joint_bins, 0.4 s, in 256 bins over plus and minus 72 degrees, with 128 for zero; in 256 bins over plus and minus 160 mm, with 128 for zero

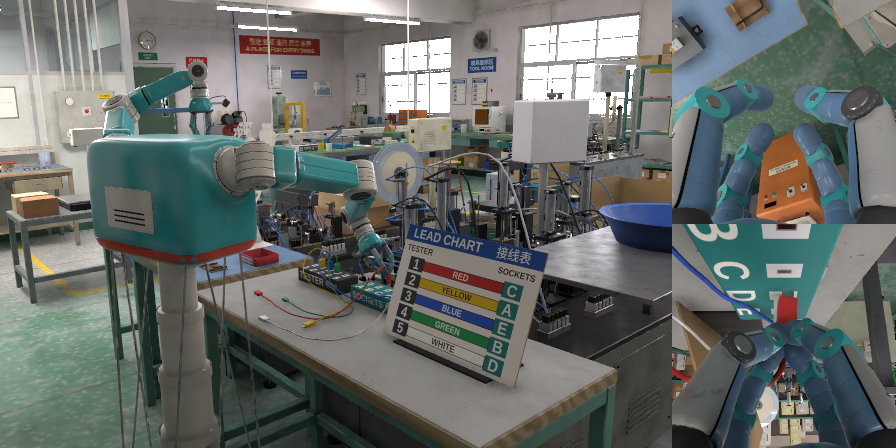R joints 74 34 -96 65 -108 97 -72, 503 -343 107, -14 -64 -75, 55 -68 48, 0, tips 0 -5 124, 7 0 125, 0 9 122, -8 0 122. L joints 99 78 -63 91 -68 114 -48, 426 356 511, 0 -1 -100, 1 -100 1, 24, tips 0 19 123, 19 0 123, 0 -19 123, -19 0 123. Torso joints 542. Base. Camera -964 -1273 628, 78 59 -21, 60 -80 -2

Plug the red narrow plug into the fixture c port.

128 128 127 128 127 127 126 0 128 128 128 128 128 128 128 128 128 128 128 128 128 128 128 128 128 128 128 49 128 128 128 128 128 128 128 128 128 128 128 128 128 128 128 128
